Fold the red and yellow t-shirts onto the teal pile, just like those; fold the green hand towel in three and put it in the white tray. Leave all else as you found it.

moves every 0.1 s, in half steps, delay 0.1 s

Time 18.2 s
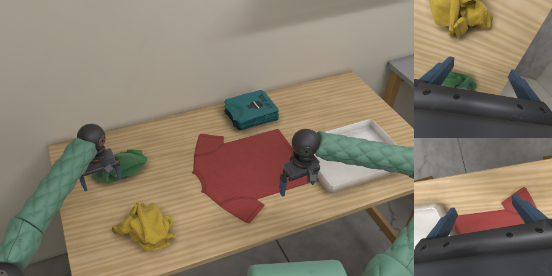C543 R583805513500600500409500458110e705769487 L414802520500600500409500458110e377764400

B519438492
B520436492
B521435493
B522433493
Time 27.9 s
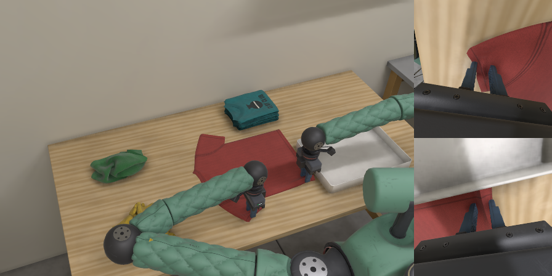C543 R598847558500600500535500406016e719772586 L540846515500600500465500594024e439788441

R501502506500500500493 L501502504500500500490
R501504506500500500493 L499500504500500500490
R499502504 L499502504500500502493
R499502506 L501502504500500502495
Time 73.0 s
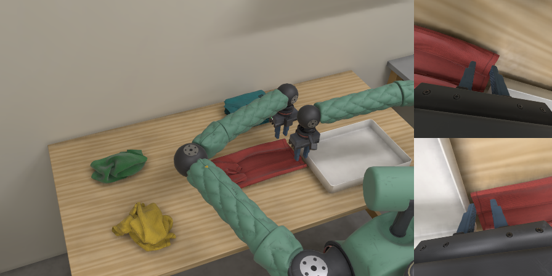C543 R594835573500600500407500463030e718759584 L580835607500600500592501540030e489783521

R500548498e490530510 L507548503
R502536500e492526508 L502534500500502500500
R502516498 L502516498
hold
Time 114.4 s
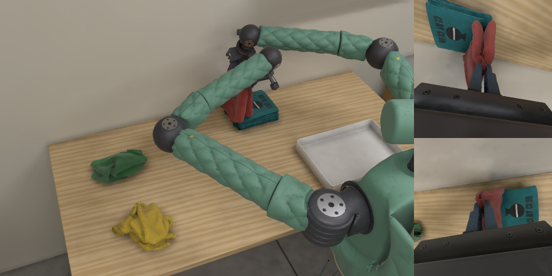C543 R530789663472591530588512545007e670740616 L544788631470588537412489453007e475750521

R532528515497498507500e523534509 L532528514497496507500
R532530515499498506500e521538510 L532528514497496507500
R530530514500496508500 L532528514499496506500
R530528514500496508500 L531528512500496508500
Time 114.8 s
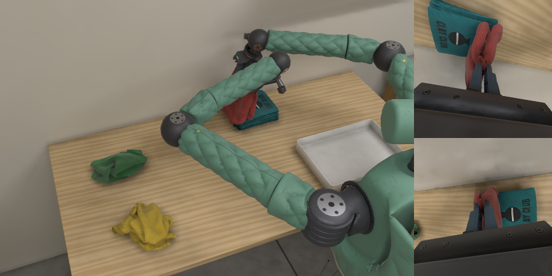C543 R536796667467590528587517547007e678744618 L550795634464587535414484451007e480752528

R530528514497496507500 L531528512500496508500e533508540
R530530514497496507500 L530528514497496507500e536510541
R530528516500498508500 L530528514497496507500
R530530514500498508500 L532528514499496506500
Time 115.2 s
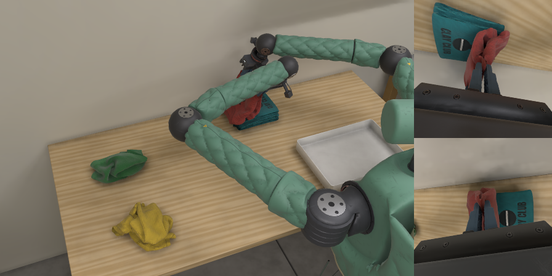C543 R542802670461589526584522549007e686750620 L556802638459585533417479449007e487753536

R529530512499496506500 L531530512499496506500
R530530514499496506500 L531530512499496506500
R530528514498496509500 L529526512500496508500
R530528514498496509500e521536502 L532528514499496506500
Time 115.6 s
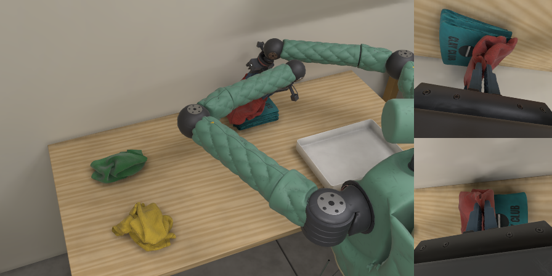C543 R548809673457587524582527551007e694757621 L562809641454583531419475447007e493756542

R530530514497498507500 L530530514497496507500e541516536
R527530512497498507500 L529530512497496507500
R527528512497496507500 L529526512497496507500
R527528512499496506500 L529530510497496505500
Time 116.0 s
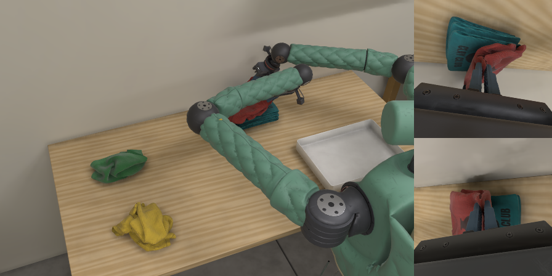C543 R554816677452585521579532552007e701762621 L569816644449581528422470445007e501758549

R527530512499496506500 L529528512497496505500
R527528510497498507500 L527526510499496504500
R523522509499498504500 L522520507499498504500
R515516505498498502500 L517516504499498504500
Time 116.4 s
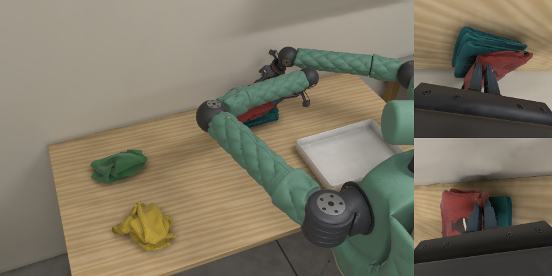C543 R560823679447583519577537553007e707768620 L575822647445580525425466444007e508762554

R509508504 L511510502
R504502501500500502500 L506504499
hold
hold
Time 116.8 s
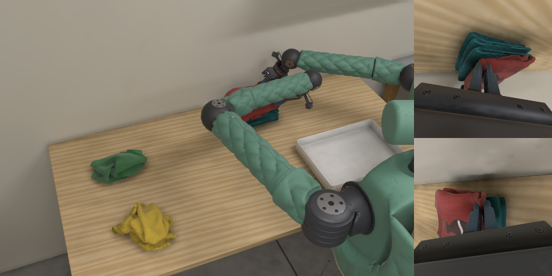C543 R562825681446582518576538553007e708770620 L577825648444579525425465443007e510763556

hold
hold
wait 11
R498496498500500498531 L499496496500500500531
hold
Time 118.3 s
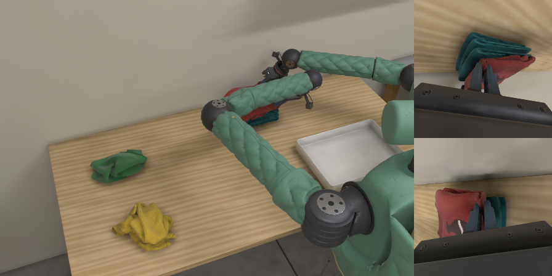C543 R562825681447583518576538553011e708770620 L577825648444579525425465444007e510763556

R500494498 L502494498
R504492499 L504494499
R511490502503502497500 L509492502502502498500
R515488505505502493500 L515490505503504493500
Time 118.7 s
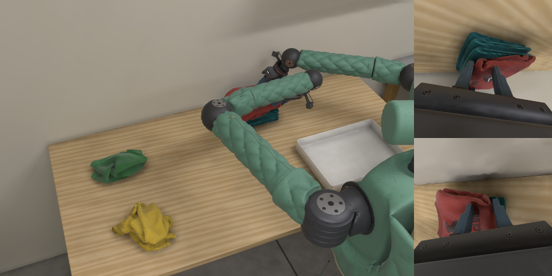C543 R563824681447583518577537553038e709769620 L578824648445579525425465444038e510763556

R522486507506504489500 L522486507506506489500
R527480510505508485500 L528482508507508486500
R528466508506510482500 L530466506507510484500
R530450506506512480500 L530452497504514481500e491494496
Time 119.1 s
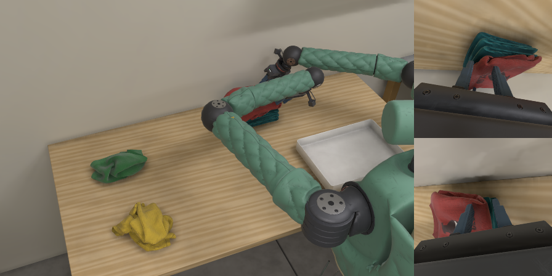C543 R569821684457587524582527550038e709763620 L584820650454583531419475447038e510763555

R527434502505514478500 L525434484504518481500
R521424495503518477500e461442500 L520424469504520481500
R516422490504520479500e459442499 L517422455502522481500
R513426487502520483500e466446495 L512428450502522483500
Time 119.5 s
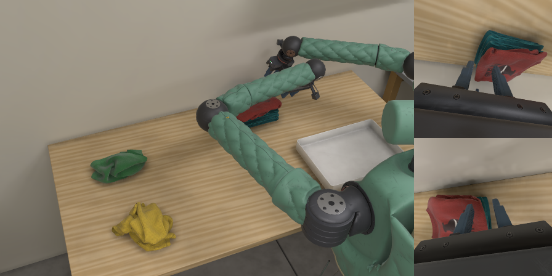C543 R574806684474592531591512540038e706749620 L588806645471588538410488459038e502758550

R513446487501516485500e469466497 L509446455501518487500
R508466490502510489500 L507468468500510492500
R505486495501506496500 L504484483
hold
